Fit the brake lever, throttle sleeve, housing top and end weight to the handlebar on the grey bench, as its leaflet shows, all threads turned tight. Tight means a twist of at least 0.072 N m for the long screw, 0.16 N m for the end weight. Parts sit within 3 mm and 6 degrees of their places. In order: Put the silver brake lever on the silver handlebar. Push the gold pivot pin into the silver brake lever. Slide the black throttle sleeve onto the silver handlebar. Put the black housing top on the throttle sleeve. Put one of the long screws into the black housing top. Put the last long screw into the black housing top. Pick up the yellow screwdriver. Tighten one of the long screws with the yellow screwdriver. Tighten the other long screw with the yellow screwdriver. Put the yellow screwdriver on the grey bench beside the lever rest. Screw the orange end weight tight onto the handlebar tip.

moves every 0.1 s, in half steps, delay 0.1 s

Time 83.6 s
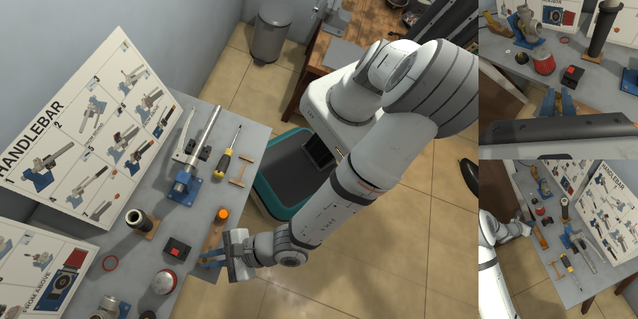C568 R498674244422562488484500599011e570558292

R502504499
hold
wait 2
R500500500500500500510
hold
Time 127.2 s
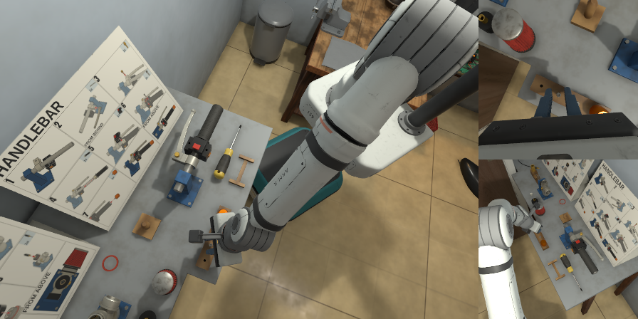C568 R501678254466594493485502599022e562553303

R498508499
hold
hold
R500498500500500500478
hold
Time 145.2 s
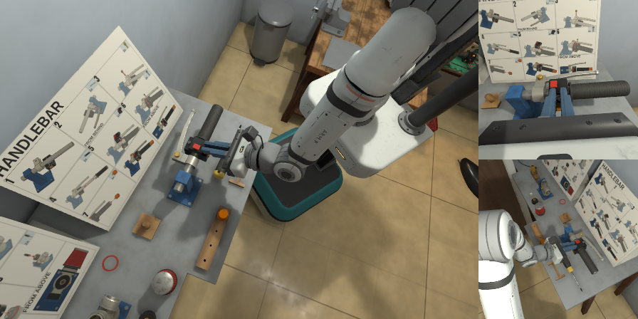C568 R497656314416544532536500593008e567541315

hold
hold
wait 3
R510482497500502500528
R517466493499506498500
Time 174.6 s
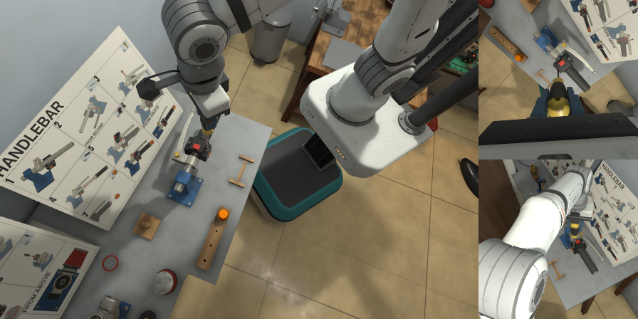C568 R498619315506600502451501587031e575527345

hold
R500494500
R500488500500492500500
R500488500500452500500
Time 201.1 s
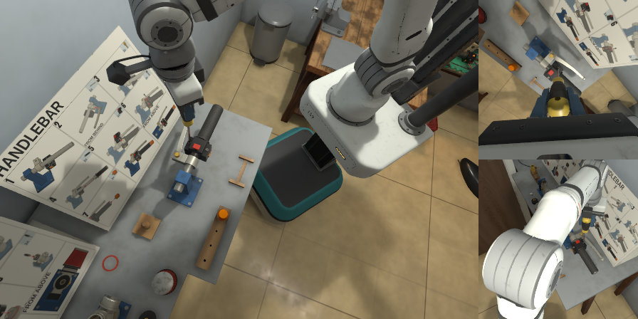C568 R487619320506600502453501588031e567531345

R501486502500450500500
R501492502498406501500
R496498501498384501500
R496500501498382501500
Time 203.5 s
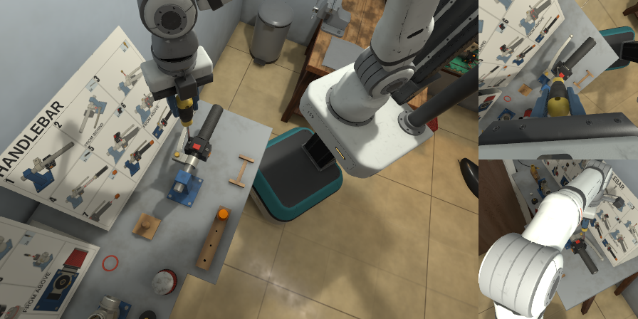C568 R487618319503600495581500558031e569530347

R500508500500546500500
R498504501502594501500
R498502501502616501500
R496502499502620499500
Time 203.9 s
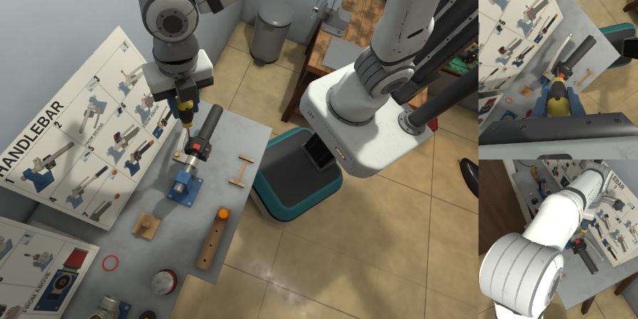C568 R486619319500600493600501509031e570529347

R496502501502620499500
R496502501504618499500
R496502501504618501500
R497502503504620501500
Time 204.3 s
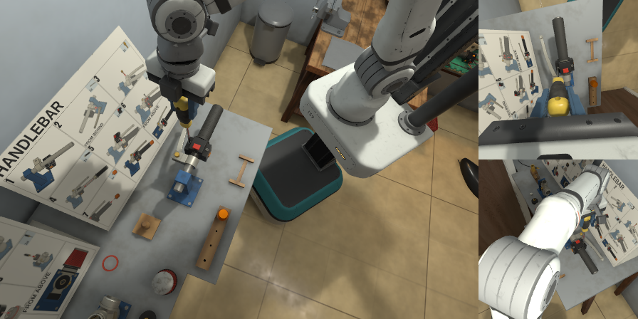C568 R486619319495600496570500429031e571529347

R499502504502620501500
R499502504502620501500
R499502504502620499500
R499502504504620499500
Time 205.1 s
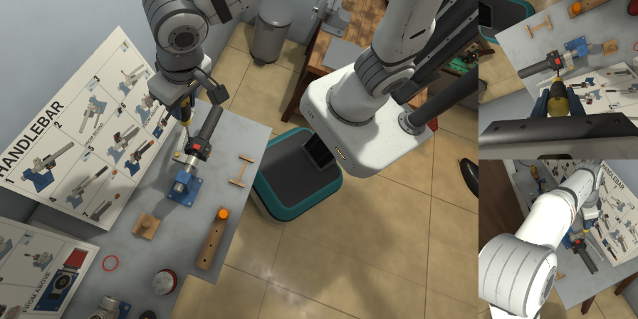C568 R486619320496600505422500437031e570529345

R502502501504620499500
R502502501502620499500
R502502501502620501500
R504502499502620501500
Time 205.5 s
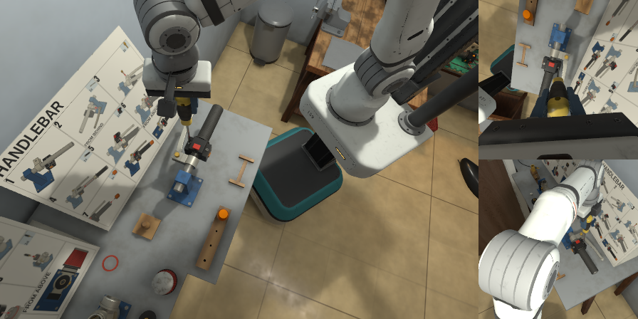C568 R486619320502600505405501531031e568531345

R501502498504620501500
R501502498502612499500
R500502500502570499500
R500502500501526502500
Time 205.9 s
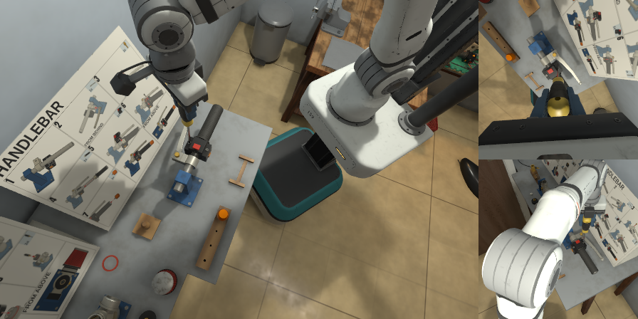C568 R487619320506600502449501586031e567531345

hold
hold
R498494501
R500486500500490500500
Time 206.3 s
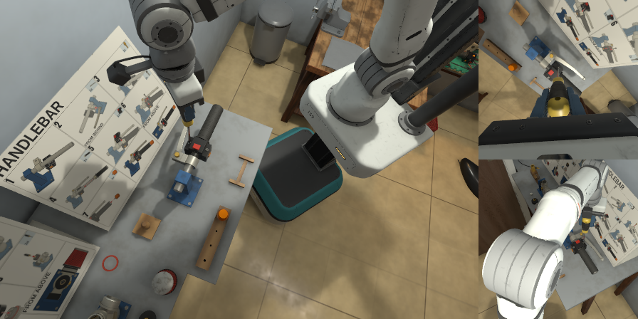C568 R487619320506600502453501588031e567531345

R499486502500450500500
R499494502498406501500
R498498501498384501500
R498498501498380501500
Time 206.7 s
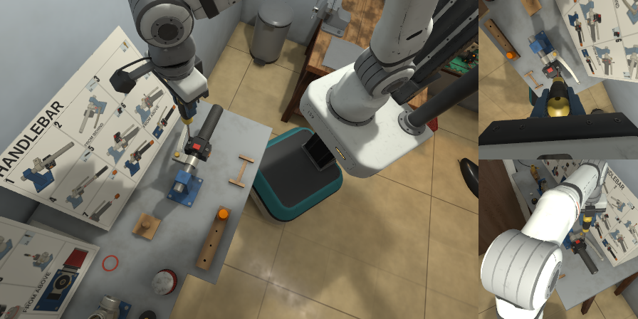C568 R486618320504600505418500557031e568530345

R498498501498382501500
R496500501498382499500
R498500499498380499500
R498498499498380501500
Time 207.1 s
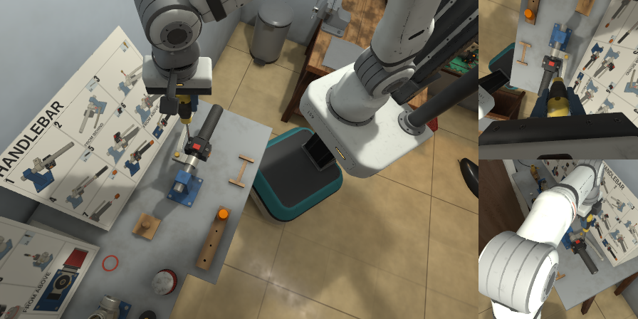C568 R486618320499600506404501473031e570530345

R499498498498380501500
R499500498498380501500
R499500498498380499500
R499498498498380499500
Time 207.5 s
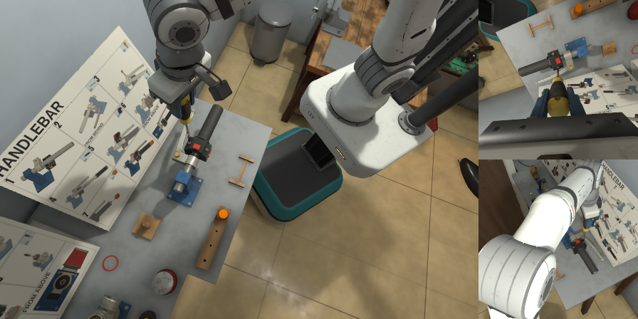C568 R485618320494600503461500408031e572529346

R501498498498382501500
R501500498498382501500
R501498498498380501500
R501500498498380501500
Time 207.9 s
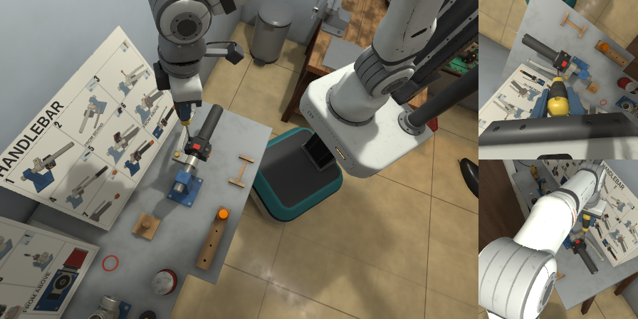C568 R486617319494600497546500411031e572528347

R501500498498380501500
R503498497498380501500
R504498499498380501500
R504500501498380501500
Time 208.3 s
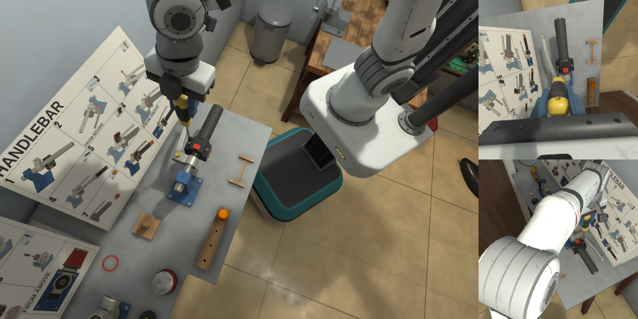C568 R486617319498600494598500480031e571529347

R502502501498380501500
R502504501498388501500
R501508502500430500500
R501512502500482500500
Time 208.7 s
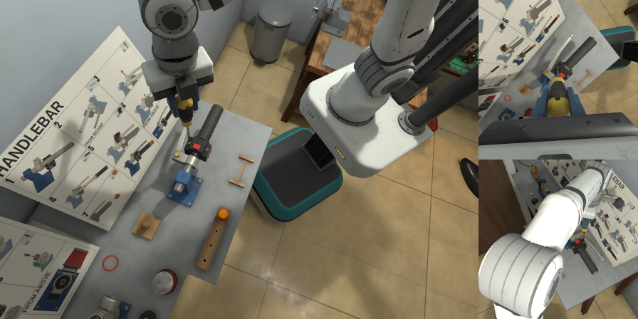C568 R487618319503600494581501558031e569530347

R500508500500544500500
R498504501502594501500
R498502499504616501500
R496502499504620499500
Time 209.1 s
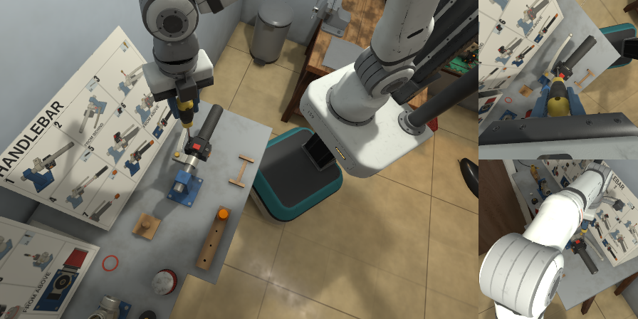C568 R486619319501600493598501521031e570529347

R496502501502620499500
R497502503502620501500
R497502503504622501500
R497502503504622499500
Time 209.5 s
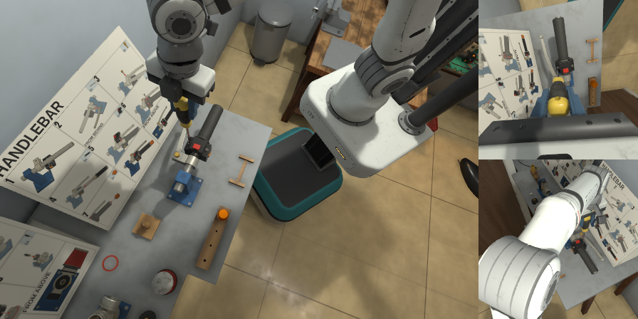C568 R486619319495600496570500429031e571529347

R497502505502620499500
R499502504502618501500
R501502502504618501500
R501502502504620499500
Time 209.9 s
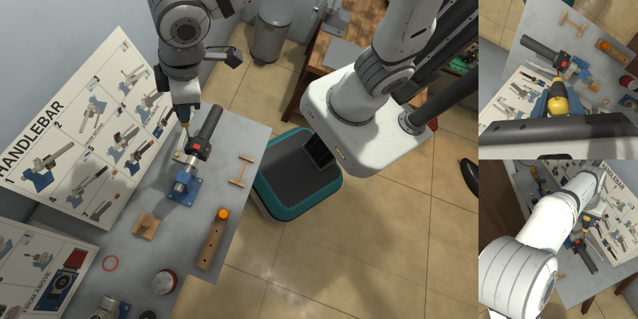C568 R485619319494600500500500400031e572529346

R501502504502620499500
R501502504502620499500
R503502503502620499500
R503502503502620501500
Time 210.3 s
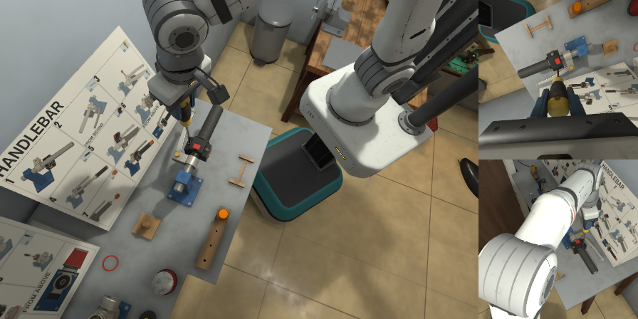C568 R485619320497600505422501437031e570530345

R502502501502620501500
R502502501502620499500
R502502499502620499500
R504502499502620501500
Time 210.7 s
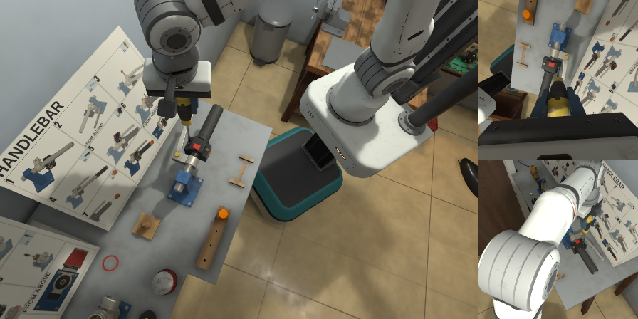C568 R486619320502600506402501520031e568531345

R504502499502620501500
R501502498502612501500
R499502498502570499500
R498502501500526500500
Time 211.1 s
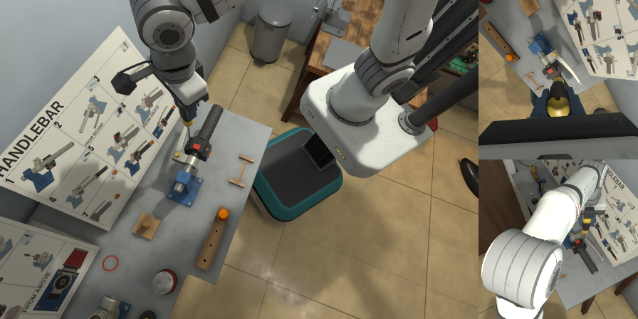C568 R487619320506600503449501586031e567531345

hold
R500502500
R500500500
R500494500
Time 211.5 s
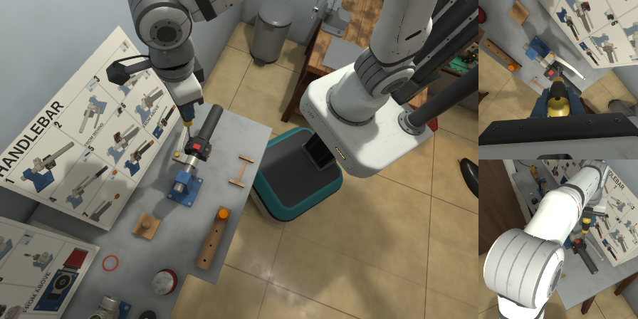C568 R487619320506600502453501588031e567531345

R501486502501490502500
R501486502501450502500
R500492500500406500500
R496498501498384499500
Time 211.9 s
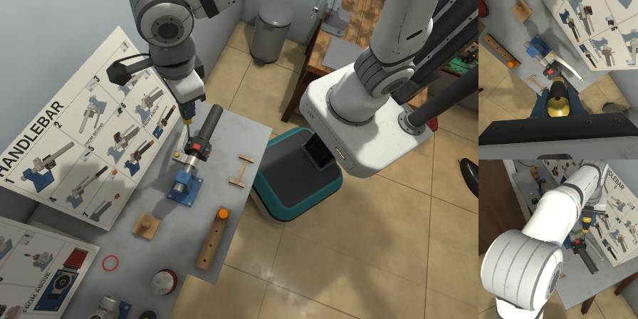C568 R487617320504600504432500574031e568531345

R497500503498382499500
R497500503498382501500
R496498499498380501500
R498498499498380499500
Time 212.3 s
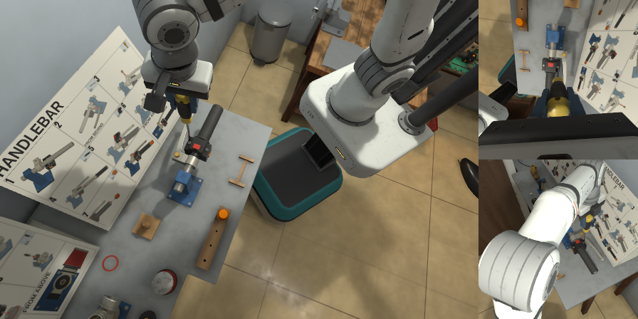C568 R486617321499600506401500484031e570530345

R498500499498380499500
R498500499498380499500
R497500497498380501500
R499498496498382501500
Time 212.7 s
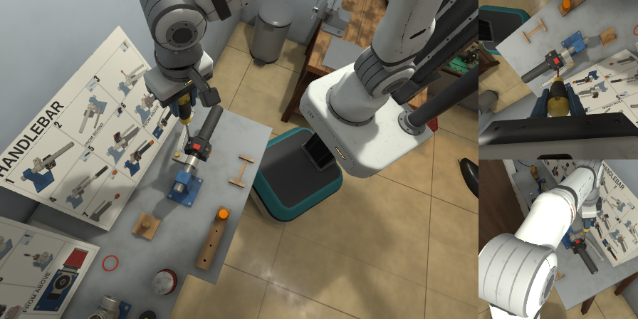C568 R485618320495600504441501419031e571529346

R501498496498382501500
R501498498498380499500
R501500498498380499500
R501500498498380501500
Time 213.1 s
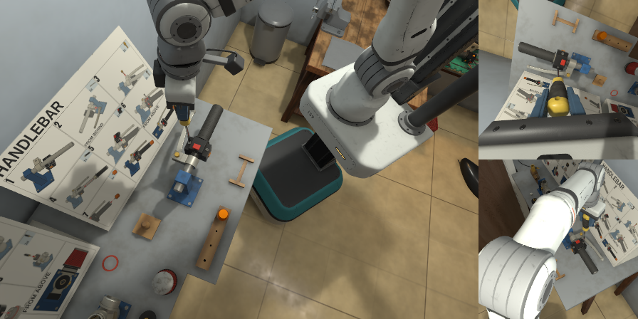C568 R485617319494600499525500403031e572528347

R503498495498380501500
R503498497498380501500
R504500499498380501500
R504500501498380501500
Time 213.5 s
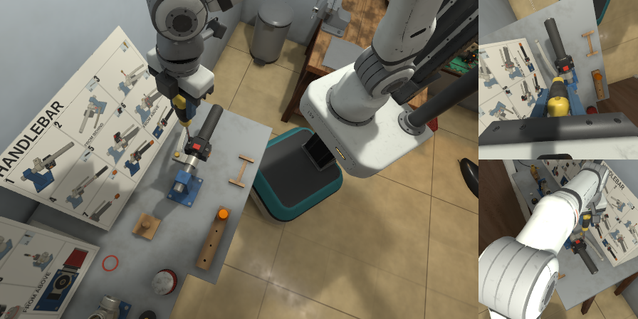C568 R486618319498600494595501469031e571529347

R504498501498380501500
R504500501498380501500
R502504501498388499500
R501510502500430500500
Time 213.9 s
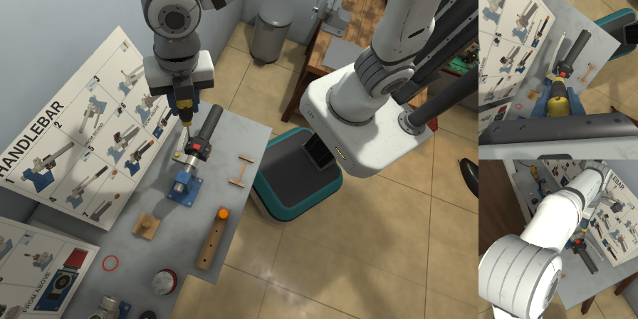C568 R487618319503600494585500553031e569530347

R500512500500482500500
R500508500500540500500
R498504501502582501500
R498502499502602501500
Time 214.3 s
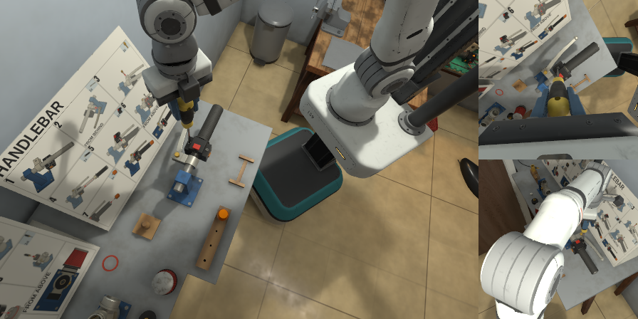C568 R486619319502600494594500535031e569530347

R496502499502606499500
R496502501502606499500
R496502501502606501500
R496502501502606501500
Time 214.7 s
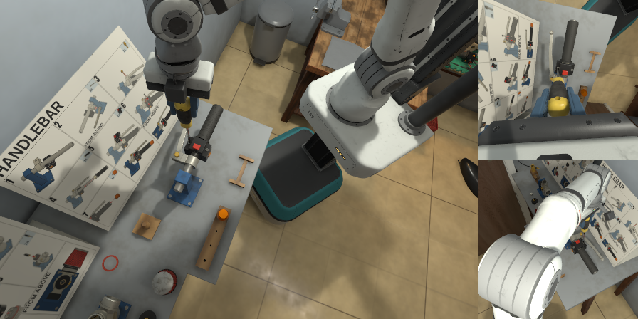C568 R486619319498600494595500468031e571529347

R497502503502606499500
R497502503502604499500
R499502502502604501500
R499502502504606501500
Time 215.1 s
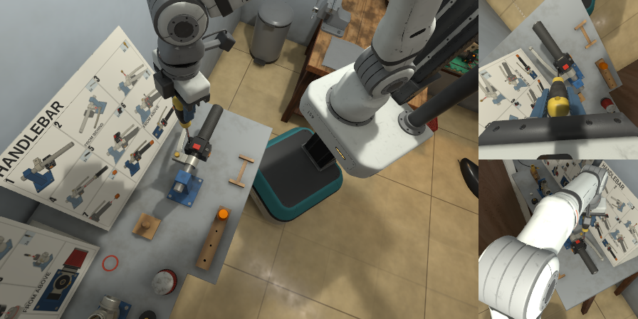C568 R485619319494600497544500410031e572529347

R499502504502606499500
R499502504502606499500
R499502504502606501500
R501502504502606501500
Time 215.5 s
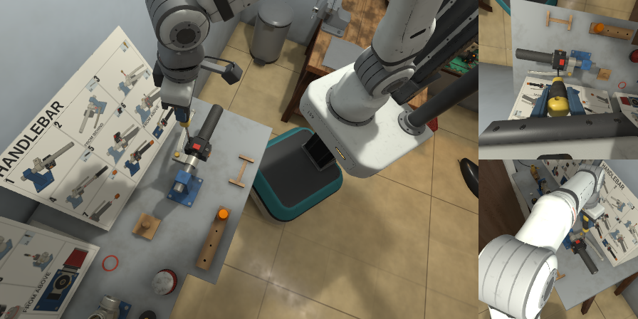C568 R485619320494600502468500405031e571529346

R501502504502598499500
R501502504502562499500
hold
hold
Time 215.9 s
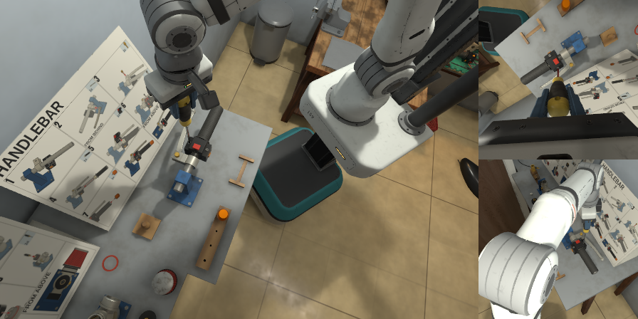C568 R485620320497600505422500438031e570530345

hold
R501502502502542499500
R502502501502586501500
R502502501504602501500
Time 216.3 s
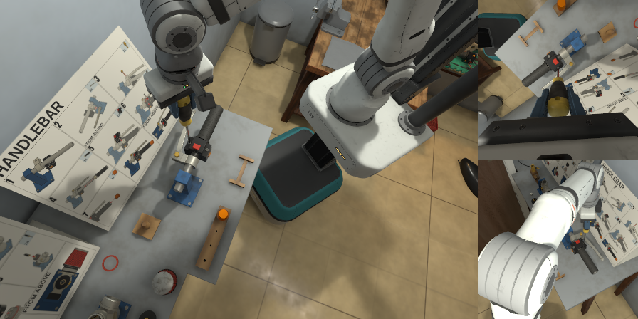C568 R486620320498600505411500455031e569530345

R502502501502596501500
R501502502502562499500
hold
hold
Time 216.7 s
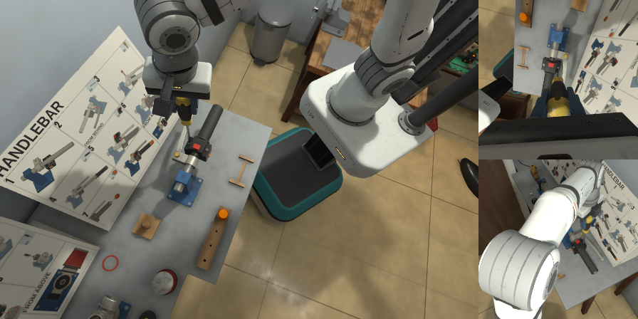C568 R486620321501600506400501510031e568531345

hold
R502502501502542501500
R504502499502584501500
R502502499502602499500
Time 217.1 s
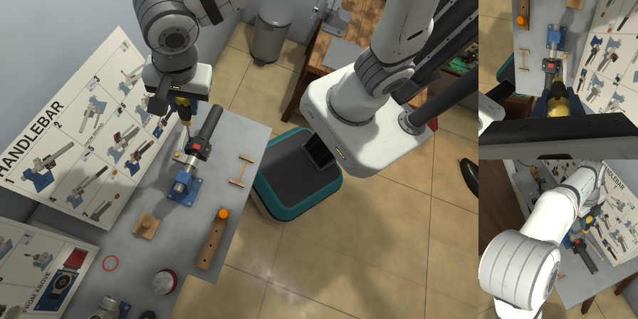C568 R486620320503600505408500539031e568531345

R502502499502596499500
R502502499502562499500
hold
hold
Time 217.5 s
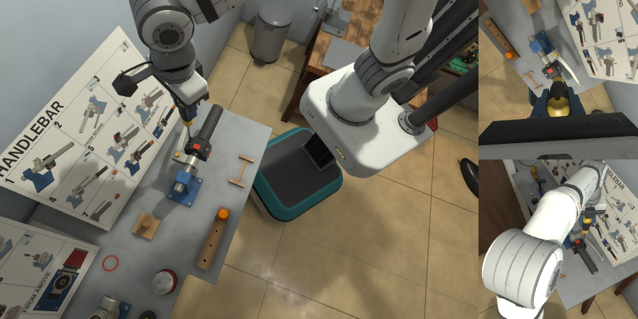C568 R487620320505600503435501576031e567531345

hold
R500492500
R500486500500492500500
R499486502500452500500
R499494502500408500500
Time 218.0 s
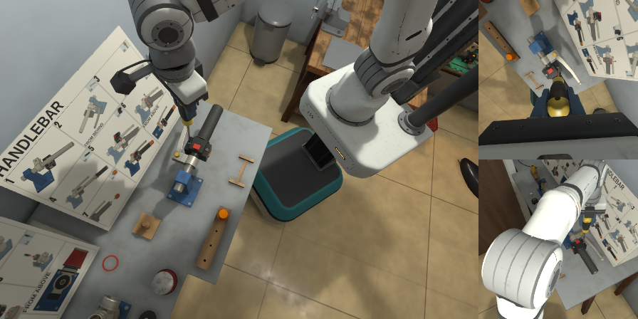C568 R487618320505600504430501572031e568531345

R496498501498386501500
R496498501498382499500
R496498501498382499500
R498500499498384501500
